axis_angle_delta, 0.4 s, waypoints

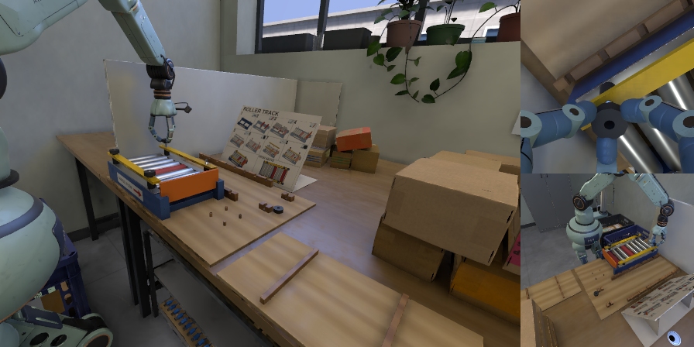R 463 312 891, -1 -1 -100, -90 -44 1, 23, tips 0 -18 146, 18 10 146, -17 9 146. Base. Camera 15 -581 1108, 71 62 -34, 67 -74 6

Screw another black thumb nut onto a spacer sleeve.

position: 0.0 0.0 -0.8; rotation: -0.19 -0.47 -0.86 0.1; gripper: 0.9; thumb: 0.0 0.9 -0.4; index: -1.2 -0.7 -0.6; middle: 1.3 -0.6 -0.6
base: 0.0 0.0 0.0
